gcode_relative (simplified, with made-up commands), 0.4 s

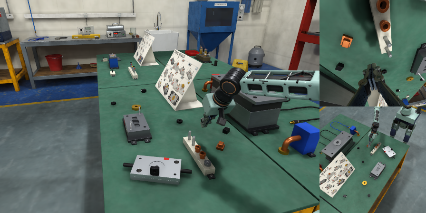R 683 -165 103, 55 0 -84, 1 100 1, 0. Base. Camera -19 217 552, 87 -23 -43, -26 -97 0

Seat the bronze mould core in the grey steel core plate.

G91 G1 X-17.2 Y-17.2 Z2.0 A-0.1 B0.2 C-11.3 S34.0
